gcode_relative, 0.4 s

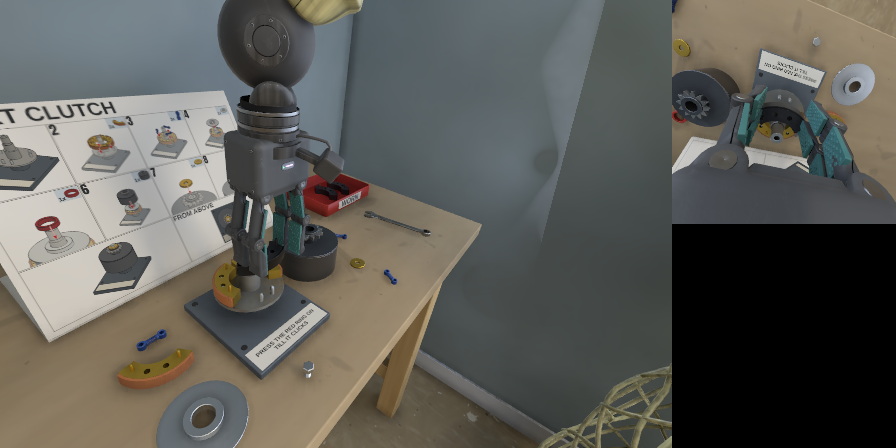R 805 -265 140, 0 0 -100, 73 68 0, 53. Camera 804 76 375, -20 -84 -50, -98 18 10

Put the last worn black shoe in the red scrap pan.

G91 G1 X-19.7 Y-64.1 Z24.1 A-0.4 B0.3 C14.0 S44.4
